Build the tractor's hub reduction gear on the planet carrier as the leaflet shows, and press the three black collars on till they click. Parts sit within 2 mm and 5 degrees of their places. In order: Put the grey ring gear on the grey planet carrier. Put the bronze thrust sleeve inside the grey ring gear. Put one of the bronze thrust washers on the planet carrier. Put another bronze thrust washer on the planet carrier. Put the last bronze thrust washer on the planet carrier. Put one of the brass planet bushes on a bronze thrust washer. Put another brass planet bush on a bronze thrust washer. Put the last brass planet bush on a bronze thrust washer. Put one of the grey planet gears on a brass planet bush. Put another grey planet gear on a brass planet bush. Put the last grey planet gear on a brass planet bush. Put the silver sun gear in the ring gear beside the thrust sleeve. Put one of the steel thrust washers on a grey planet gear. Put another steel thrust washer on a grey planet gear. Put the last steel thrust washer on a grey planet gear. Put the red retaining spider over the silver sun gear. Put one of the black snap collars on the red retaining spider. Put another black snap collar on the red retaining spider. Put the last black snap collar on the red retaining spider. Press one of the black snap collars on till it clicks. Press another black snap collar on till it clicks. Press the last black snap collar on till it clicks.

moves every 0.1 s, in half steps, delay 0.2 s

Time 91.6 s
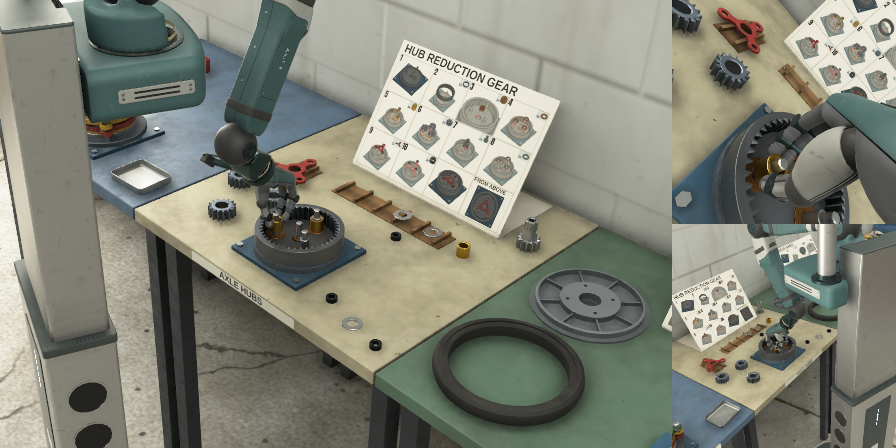C532 R483746660502600498564500577019t515528625i524563625m507563626e491613664

Rt500498500i500502500m500502500
Rt500496500i500504500m500504500
Rt500494500i500508500m500509500
Rt500496500i500506500m500507500
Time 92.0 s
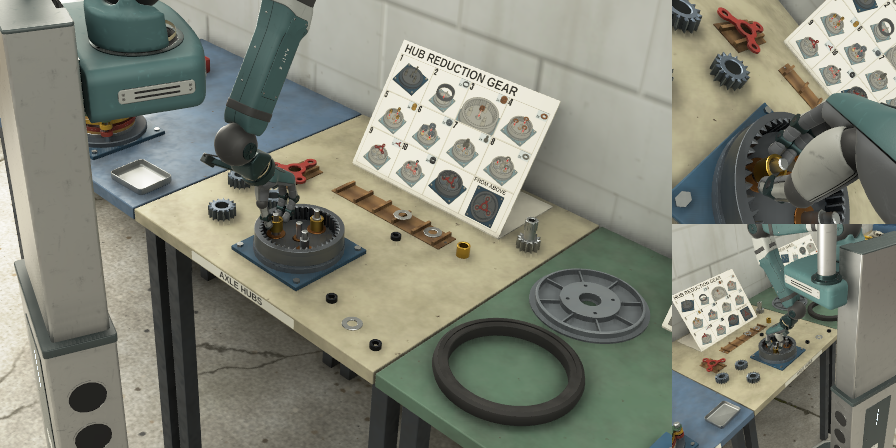C532 R483746660502600498564500577022t515527625i524563625m507564626e491614664

Rt500498500
Rm500500499
Rt500501500
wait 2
R508474499500504500500
R524450499500508500500
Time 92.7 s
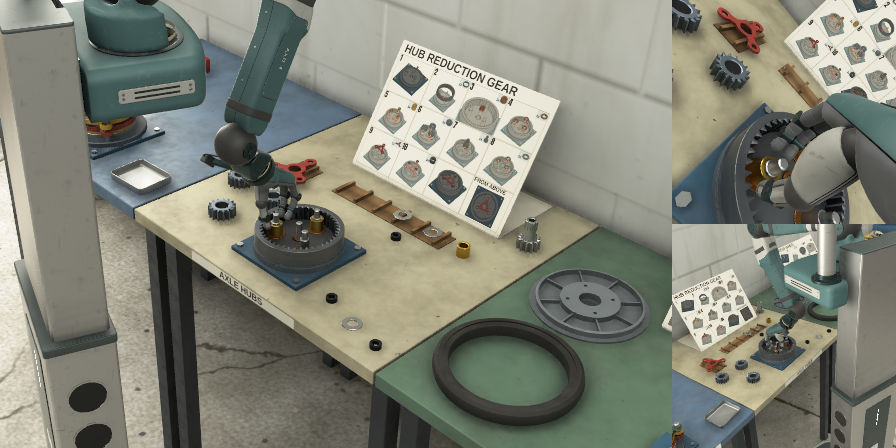C532 R483746660502600498564500577033t515523625i524571625m507571625e491613664

R559450500500516500500
R591470499500524502500
R613492500500528500500
R619508499500526500500
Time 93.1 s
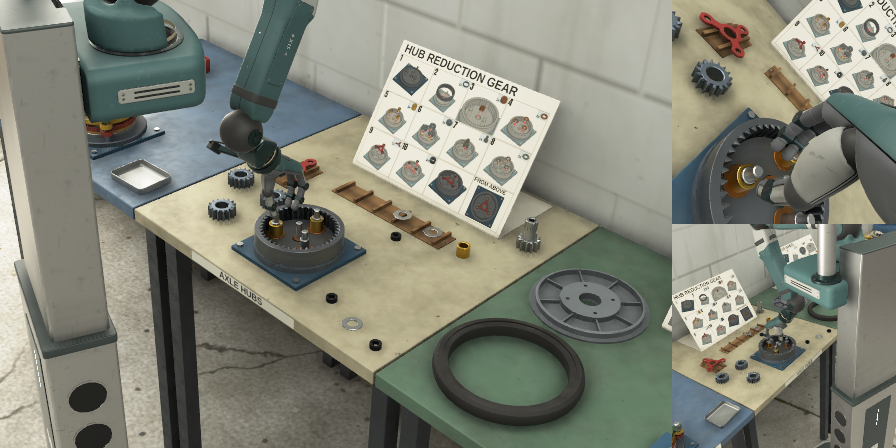C532 R486740660502600498567500574033t515523625i524571625m507571625e495605661

R620516497500524500500
R620516497500522500500
R620516497500520500500
R618516496500518500500
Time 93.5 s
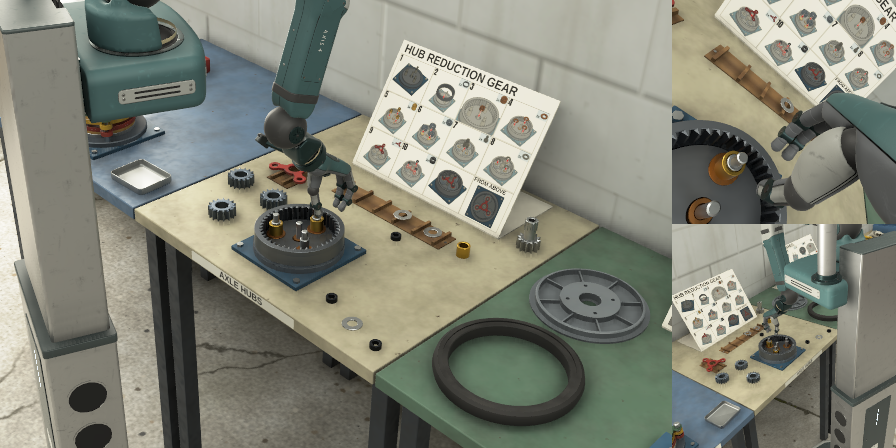C532 R512740660501600498580501559033t515523625i524571625m507571625e504600650

R618516496500516498500
R618514496500514498500
R620514497502514498500
R618516496502514500500
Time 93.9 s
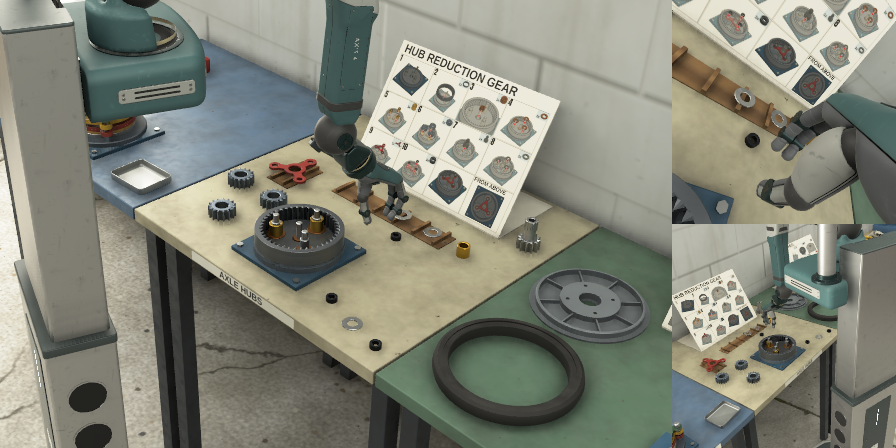C532 R536743659500600499587501549033t515523625i524571625m507571625e509602641

R618516496502512500500
R613516498500510500500
R599520498500508498500
R575522496500506498500
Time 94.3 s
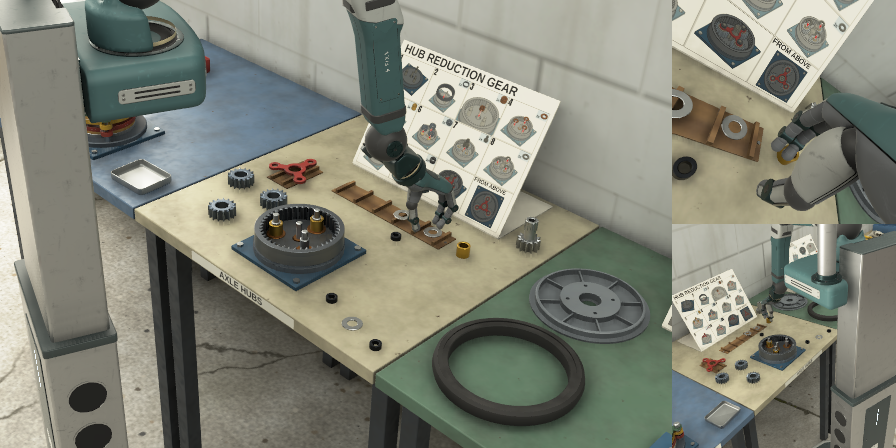C532 R560747659499600499592501540033t515523625i524571625m507571625e513609634

R543516498
R514506498500502498500
hold
hold
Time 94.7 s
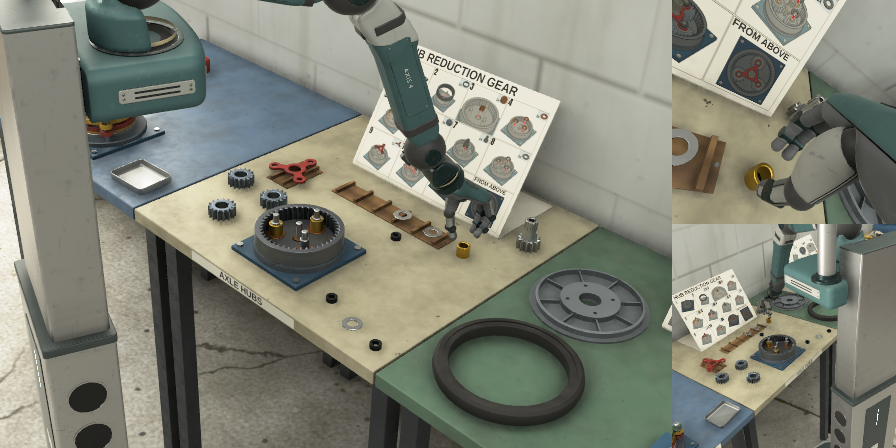C532 R576750658499600499593501536033t515523625i524571625m507571625e513619631

R498510498
R499522496
R497528495
R498524498
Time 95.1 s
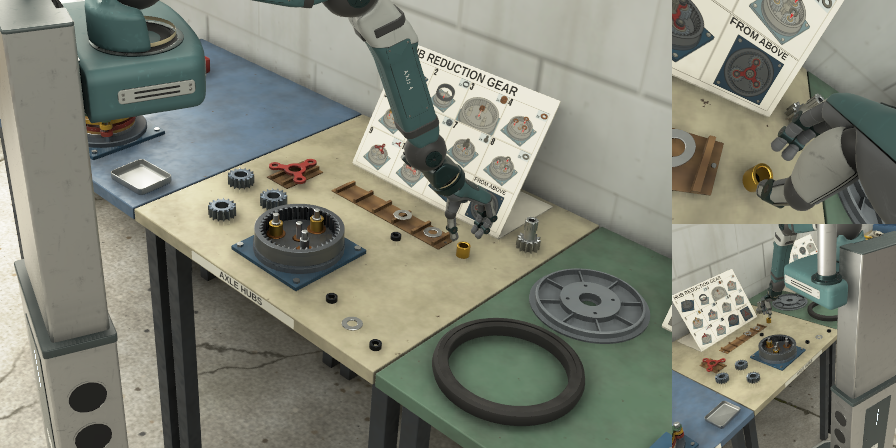C532 R576751658500600500593500535033t515523625i524571625m507571625e513620630

R500522498
R500516498
R500510500
hold
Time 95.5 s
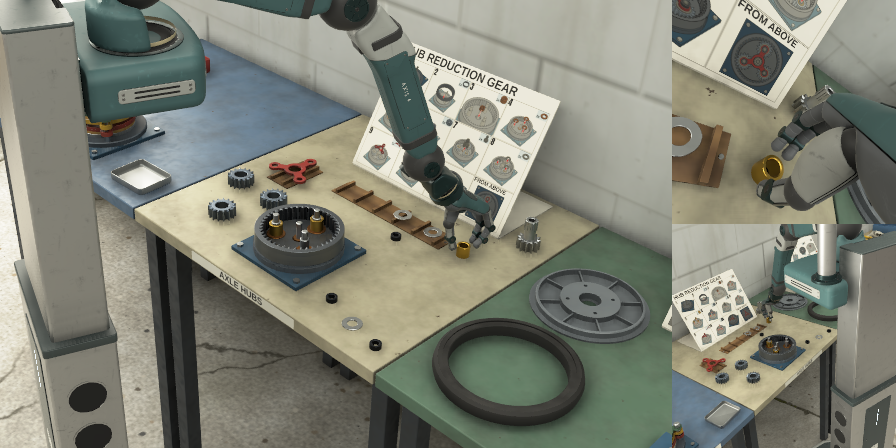C532 R576756658500600500594500535033t515523625i524571625m507571625e512625630

hold
hold
Rt500506500i500495500m499495500
hold
Rt500506500i500495500
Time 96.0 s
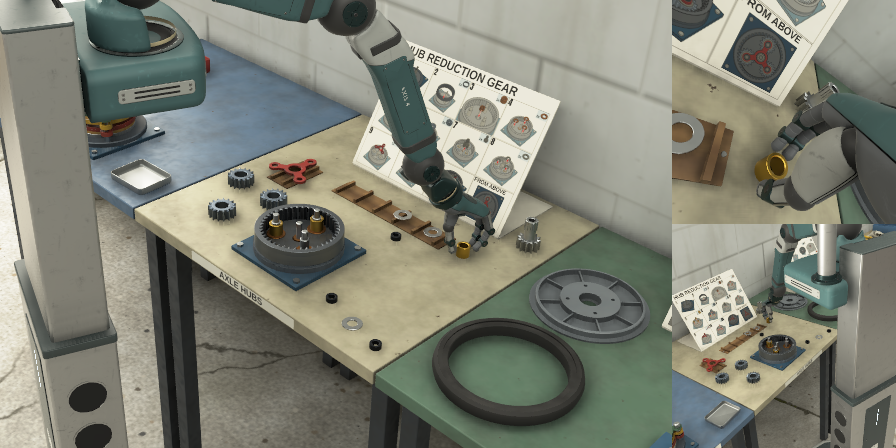C532 R576758658500600500594500535032t515523625i524571625m507571625e512627630

Rt500506500i500495500m500495500
Rt500500499i500497500
Ri500500499m500498500
Rt501508498i499497499m500499499
Rt501515496i499495498m500497498
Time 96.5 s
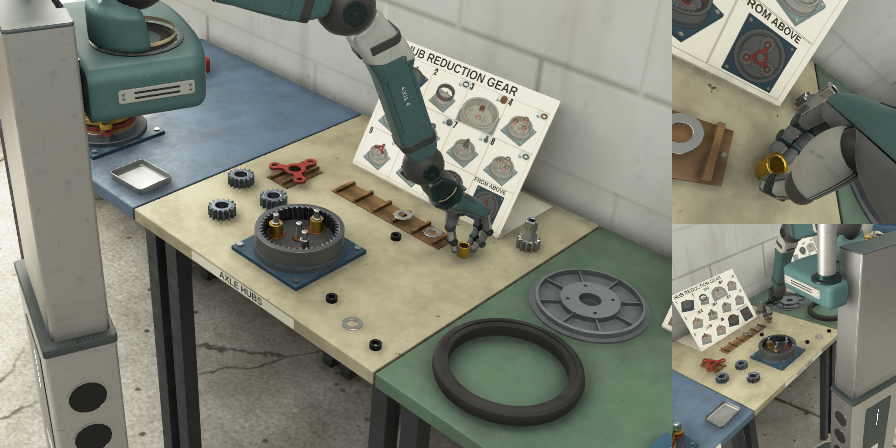C532 R576757658500600500594500535021t515528625i524565626m506565625e512627630

Rt502519495i499492498m500495497
Ri499491498m500493498
R498492500t501515496m500493498
R492480497
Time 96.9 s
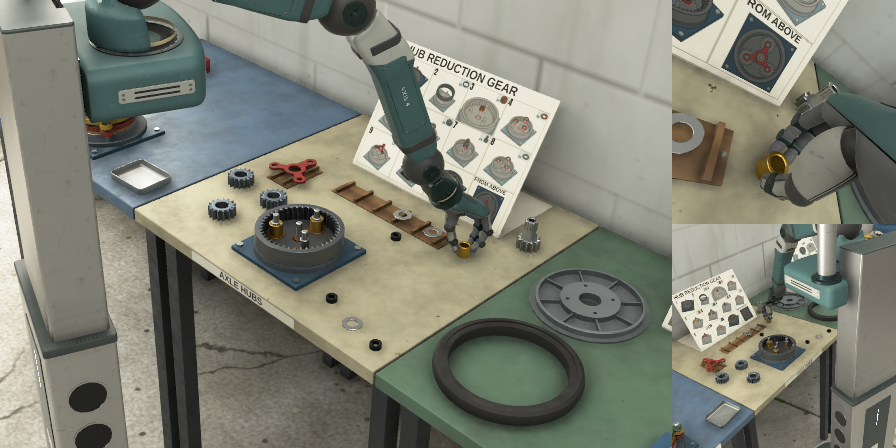C532 R576758658500600500594500535019t515531624i524565625m506565625e512627630

R475472494m500493497
R445470490500498500500
R419472487
R403472484500496502500
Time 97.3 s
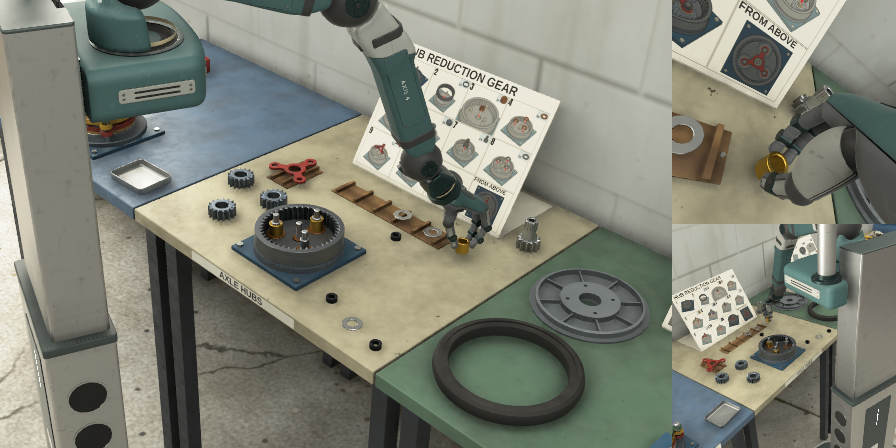C532 R573754657500600500594500535019t515531624i524565626m506564625e513622630

R397474484500496502500
R397474484500494502500
R397476484500494500500
R397474484500494500500
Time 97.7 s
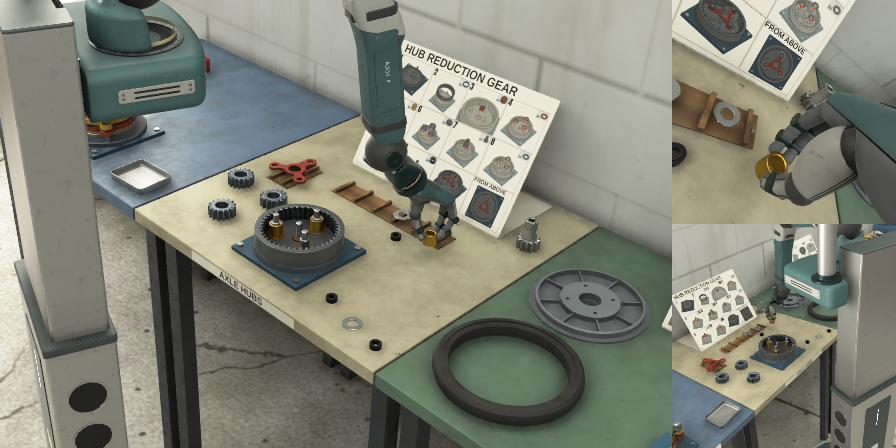C532 R555749654500600500593500538019t515530624i524565626m506564625e513610633

R397474484500494502500
R399474484500492502500
R397476484500492502500
R397476484500490502500
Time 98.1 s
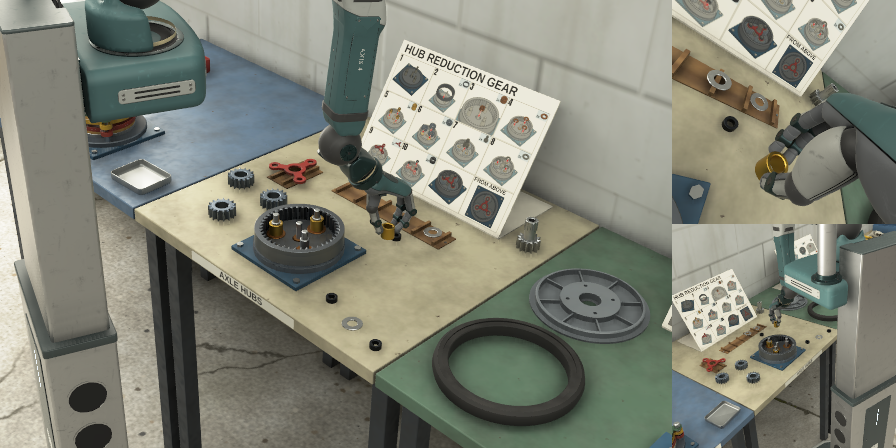C532 R534743651500600500591500542019t515530624i524565626m506564625e512602636

R397476484500490500500
R397474484500488500500
R409480485500490502500
R427494490500492502500
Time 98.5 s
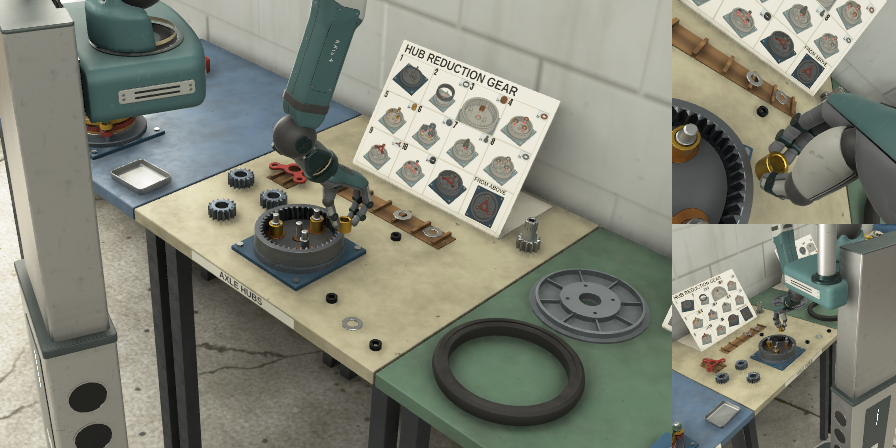C532 R513738647500600500588500547019t515530624i524565626m506564625e509600641

R452502493500494500500
R476504497500496500500
hold
hold
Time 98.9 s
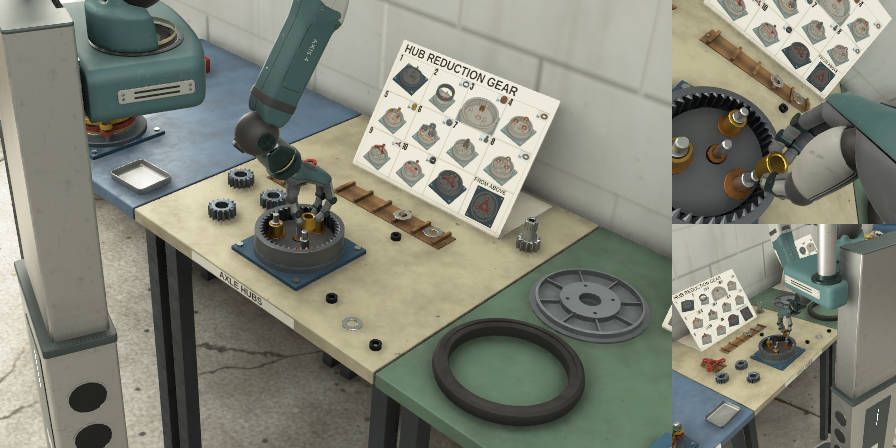C532 R499736645500600500585500552019t515530624i524565626m506564625e507603646

hold
R500502502502504502500
R500508502504506503500
R498520500
R498530500
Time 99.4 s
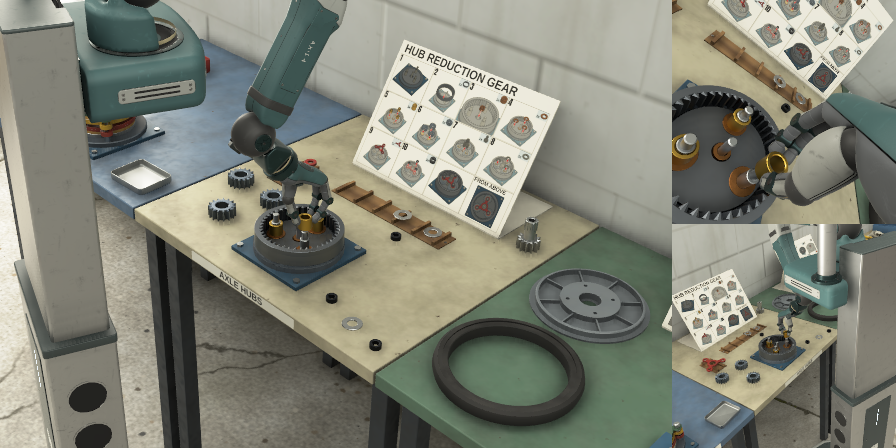C532 R497736645500600500585500553019t515530624i524565626m506564625e507603646

R500528500
R500522500
R500520500
R500524500
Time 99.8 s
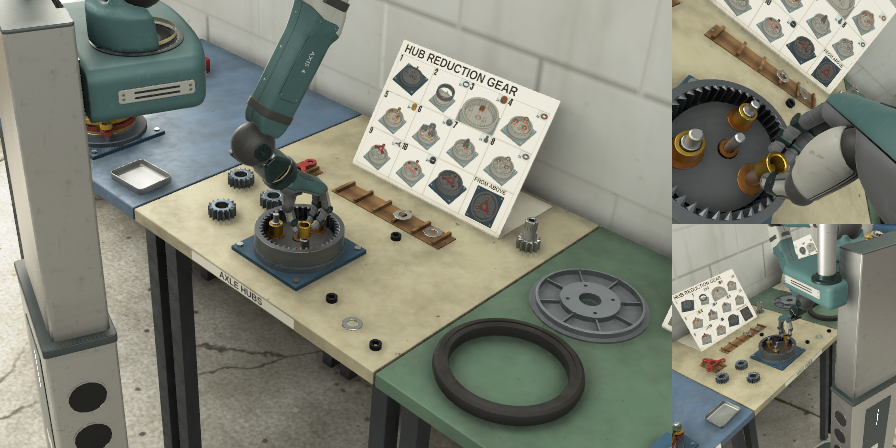C532 R497741645499600501586500551019t515530624i524565626m506564625e506608646

R500528500
R500530498
R500520500
hold
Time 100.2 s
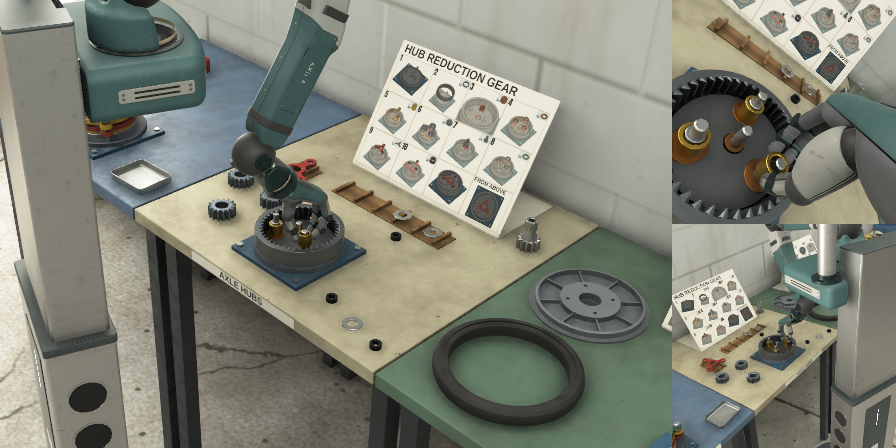C532 R497746645499600501586500551019t515530624i524564626m506564625e506613646

R500500500
hold
Rt501512497i499494498m500495498
Rt500504499i500498499m500498499
Rt500499500i500501500m500501500
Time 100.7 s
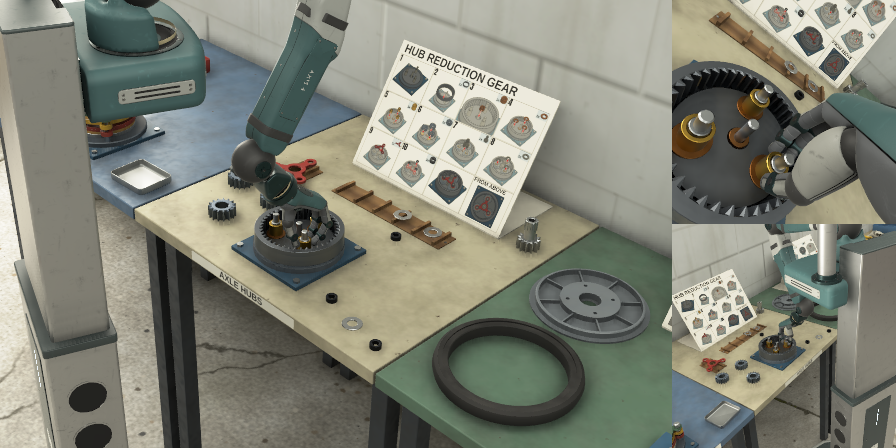C532 R497749645499600501586500551019t515530624i524564625m506564625e506616646

Rt500497500i500503500m500503500
Rt500495500i500505500m500505500
Rt500493500i499506500m500507500
Rt500495500i499504500m500504500
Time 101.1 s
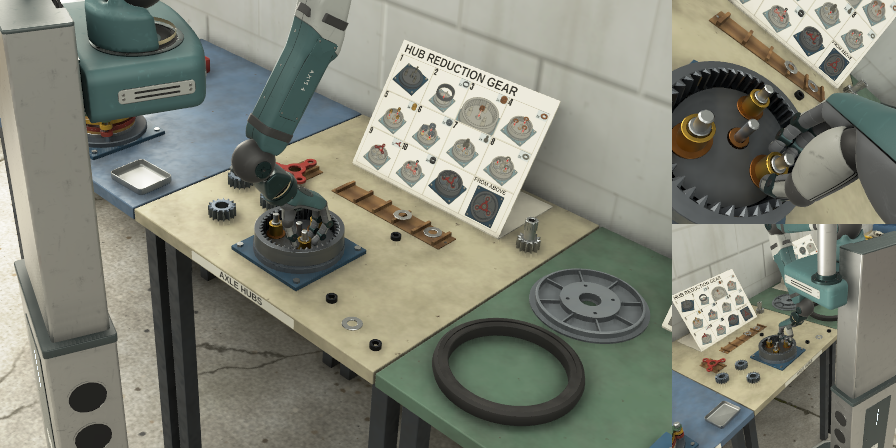C532 R497749645499600501586500551022t515528625i525566625m507566625e506616646

Rt500498500
hold
hold
R497474506500498500500t500488500i500511500m500511500
R494448515500494500500t500483500i500516500m500516500
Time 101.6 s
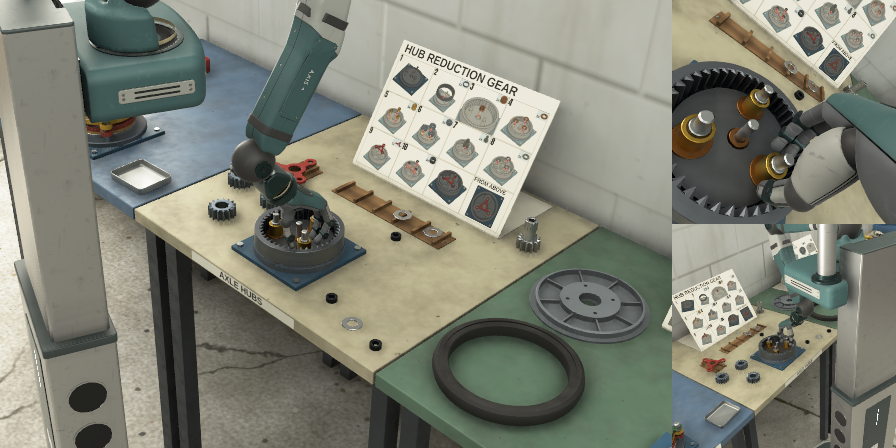C532 R497749645499600501586500551033t515523624i524571625m507571625e506616646

R487444537498482500500
R480460560496472497500
R473478575496466497500
R472490581497464495500
